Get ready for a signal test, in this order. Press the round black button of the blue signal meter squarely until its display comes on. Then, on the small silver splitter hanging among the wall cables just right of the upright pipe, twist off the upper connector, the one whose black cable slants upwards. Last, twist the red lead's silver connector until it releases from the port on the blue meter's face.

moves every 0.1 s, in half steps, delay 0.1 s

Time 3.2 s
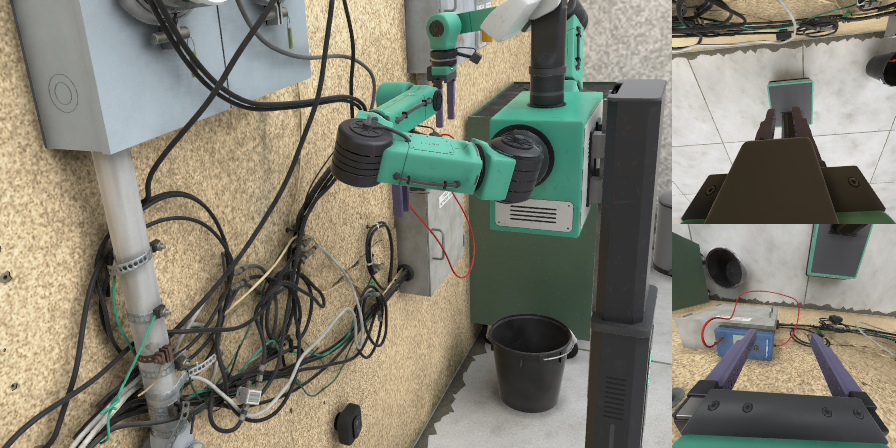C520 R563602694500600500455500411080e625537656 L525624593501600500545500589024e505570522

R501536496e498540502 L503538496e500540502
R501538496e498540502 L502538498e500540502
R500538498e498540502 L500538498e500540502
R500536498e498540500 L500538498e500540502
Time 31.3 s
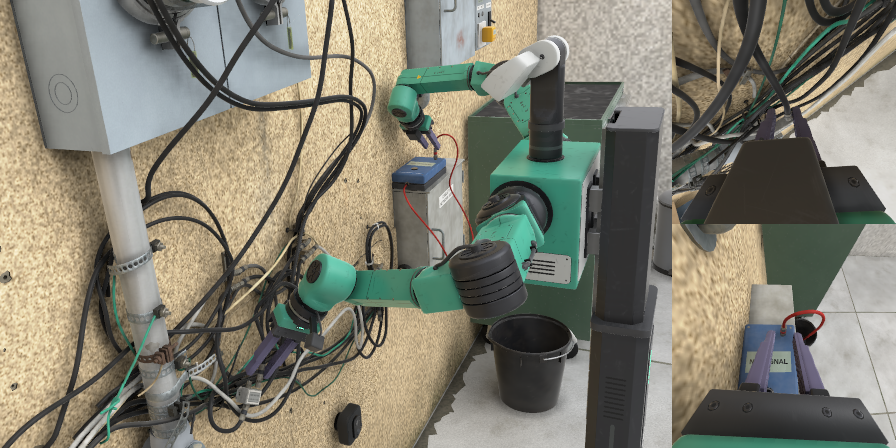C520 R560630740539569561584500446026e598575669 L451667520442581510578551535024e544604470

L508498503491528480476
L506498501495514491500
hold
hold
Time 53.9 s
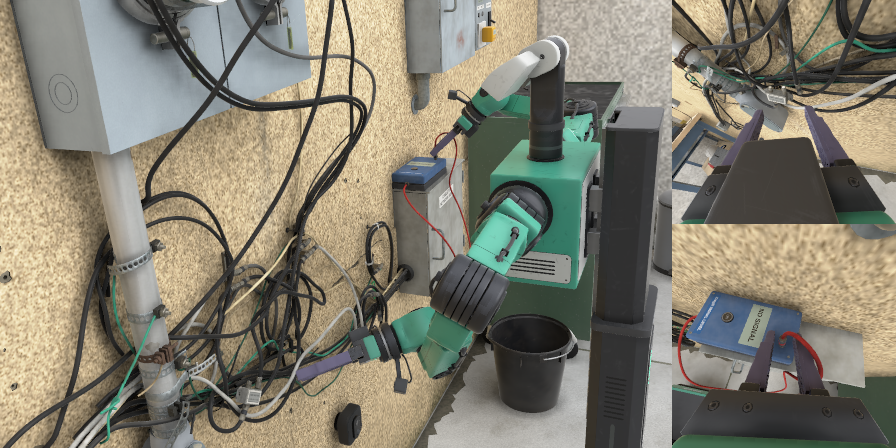C520 R561635746434570528538500592026e643600670 L470669518404524483499557582060e538610472

R504496501500576502500e490414478
R504496501500576502500
R504496501500574502500
R504498499500576502500e406416492
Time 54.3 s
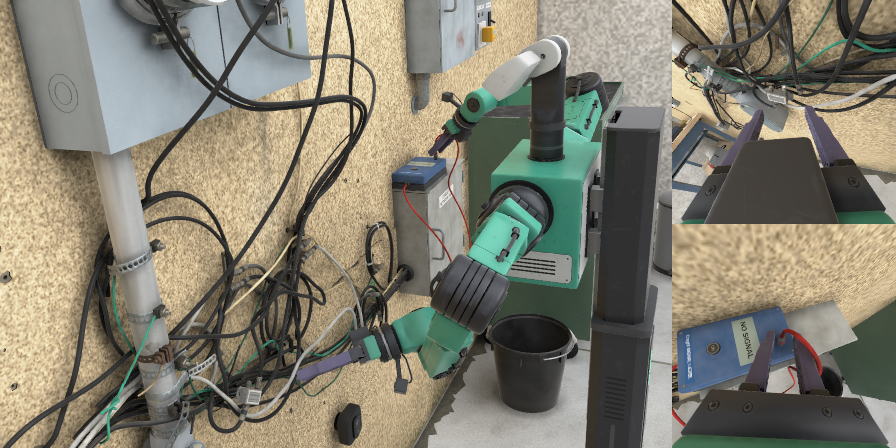C520 R562635746459569559582499557026e641582665 L470669518404524483499557582060e538610472

R504502499498588502500e393454510
R506500501500602502500e383498531
R510498502502602502500
R509500497502590502500e379524520
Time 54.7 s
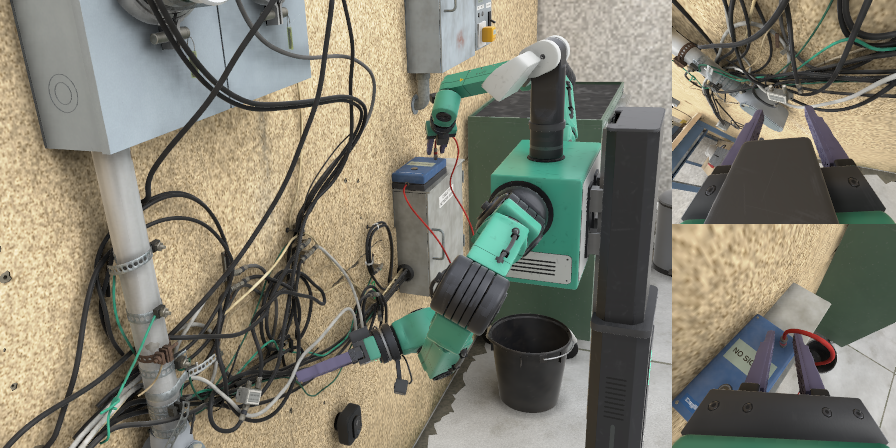C520 R563635747503569572600500496026e619572667 L470670517404524483499557582060e538610472

R503500492500564500500e411530513
R505502493500538500481e446526509
R505500495500518500500e475516504
hold
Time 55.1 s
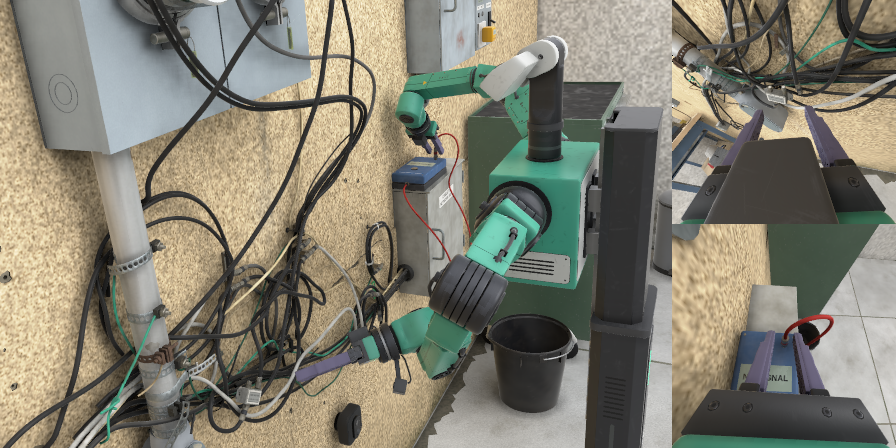C520 R563635746537569562585500448021e600577670 L469670518404524483500557582060e539610472

hold
hold
hold
hold
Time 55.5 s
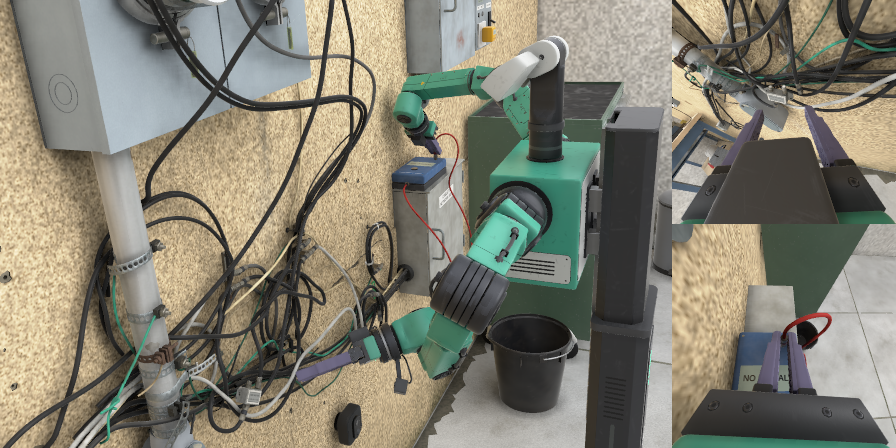C520 R564635746539569561584500446009e599577670 L470669518404524483499557582060e539610472

R502498500500480500500
R502498502500458500500
R504498503500436500500
R502498502500422500500
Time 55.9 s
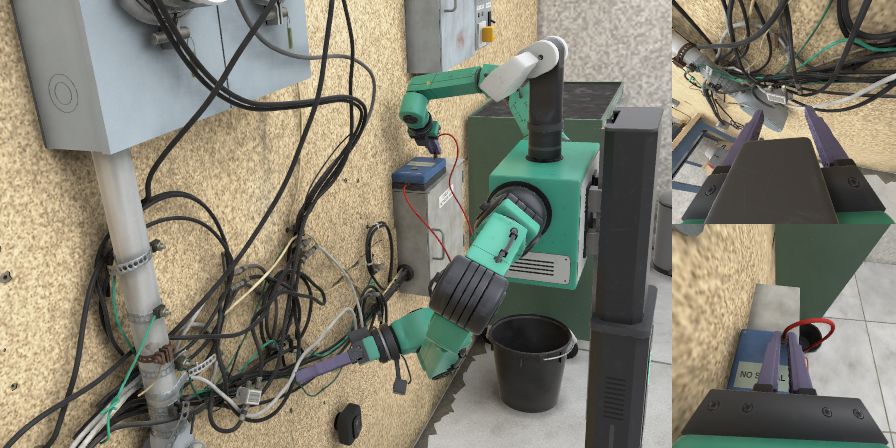C520 R563635746529569566591500460009e606576670 L469670518404524483500557582060e539610472

R496498499498414500500e624520489
R495500495498412498500e600508475
R497500495500416498500e586516474
R497500495498422500500
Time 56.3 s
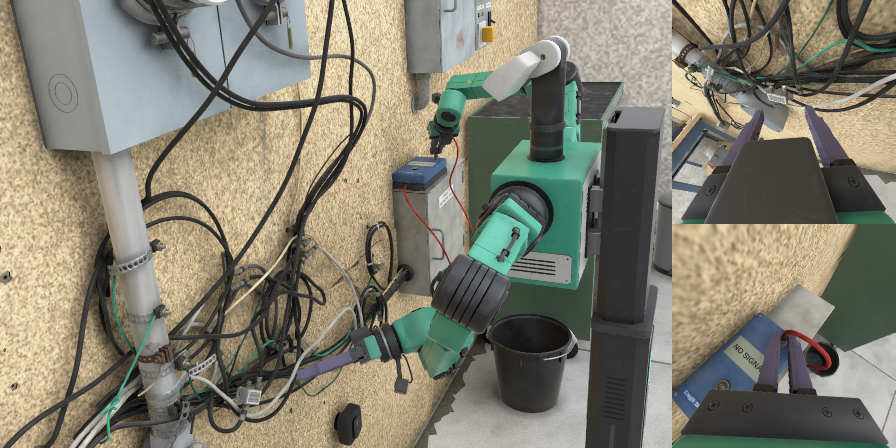C520 R563635747485569571598500521009e632578668 L470669518404523483499557582060e539610472

R499500496498426500500
R498500498500428498500
R498500498502428498500
R498500498502428498500
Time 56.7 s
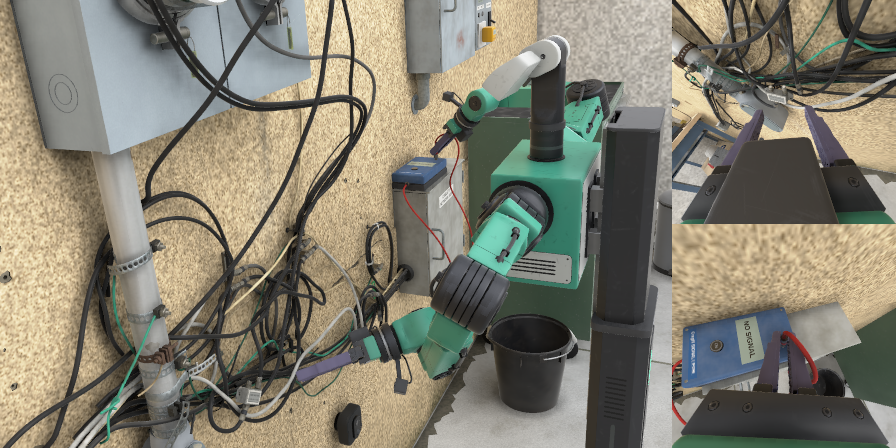C520 R562635745449570550570501571009e645591666 L470669518404524483499557582060e538610472

R498500500502430498500
R498500498502442500500
R500500498500460500500
R500500498500478498517
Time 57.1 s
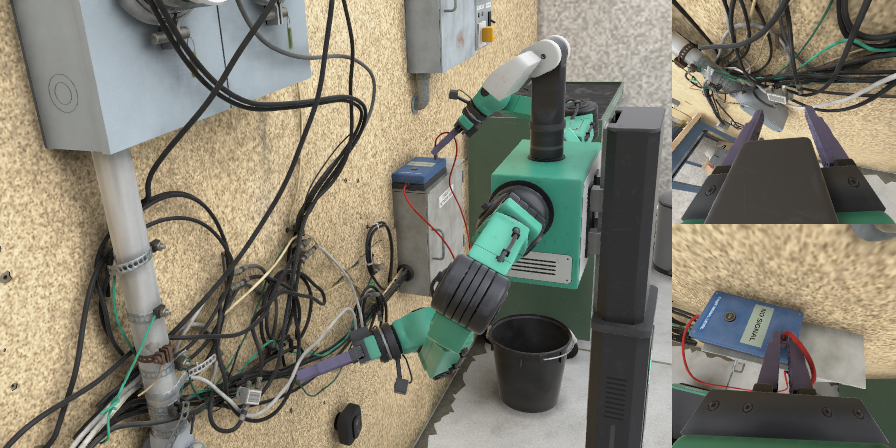C520 R561635745430569519527500596009e640603672 L470669518404524483500557582060e538610472

hold
R502500498500500500500
hold
R506496501500512500500
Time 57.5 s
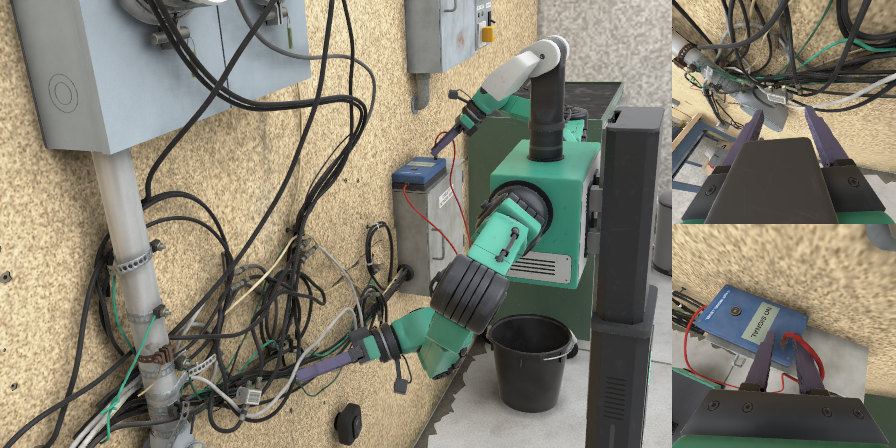C520 R561635745429569512517500599026e637606674 L470669518404524483499557582060e538610472

R504496503500534500500
R504498503500556500500
R506498501500570500500
R506496499500576500500
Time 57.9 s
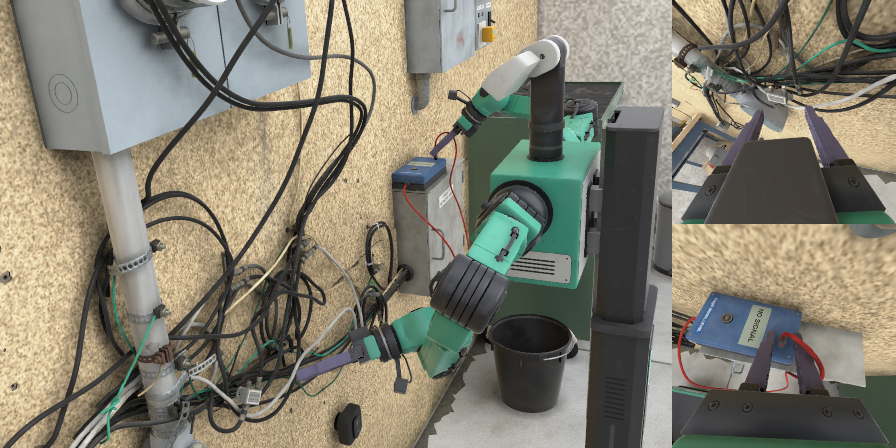C520 R561636746434570528539500592026e643600670 L470669518404524483499557582060e538610472

R506496501500576500500e488414478
R504496503500576502500
R502498500500574502500
R504500499500578502500e406418494
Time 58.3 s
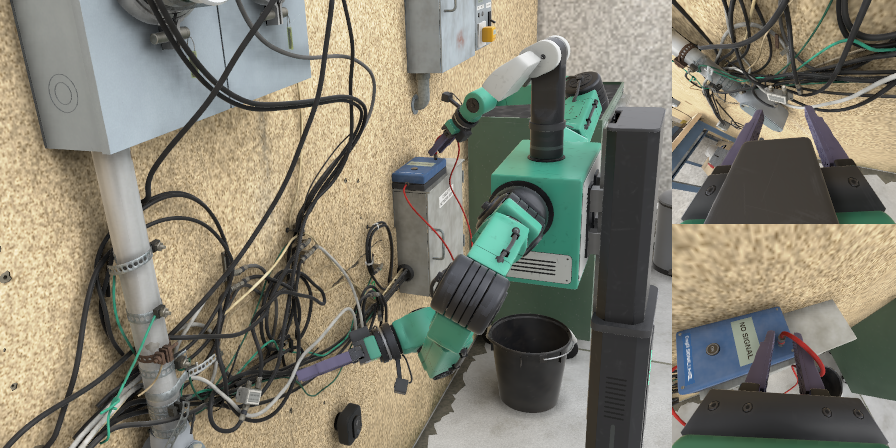C520 R562635746460569560583499556026e641582665 L470669518404524483499557582060e538611472

R506500499498590502500e392458514
R506498501500602502500e383500531
R510498500502600502500
R509500495500588502500e381524518
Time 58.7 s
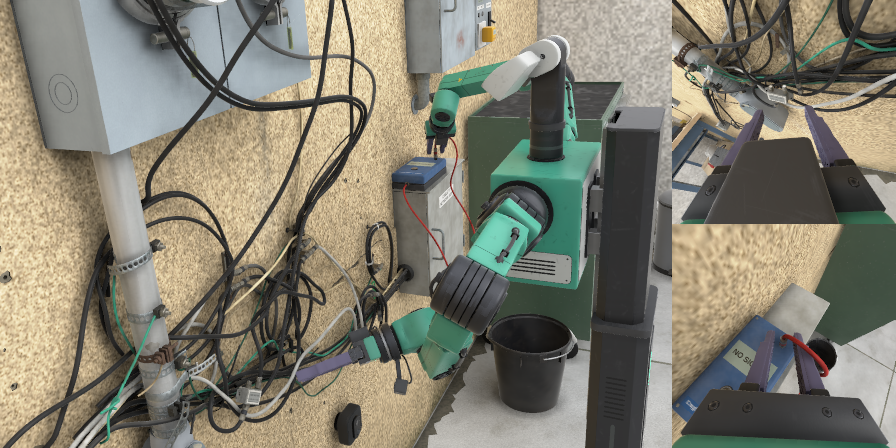C520 R563635747504569572600500494026e619572667 L470670517404524483499557582060e538610472

R503500492500562500500e412530513
R505502495500536500481e448526509
R505500497500516500500
hold
